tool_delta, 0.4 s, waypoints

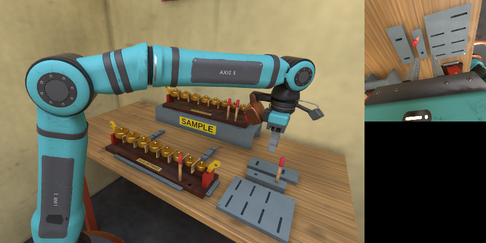R 290 312 521, -1 100 1, -56 0 -83, 28. Base. Camera 479, 1 41 91, 100 -1 0

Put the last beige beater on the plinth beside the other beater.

R536478520500501500500 B500500500
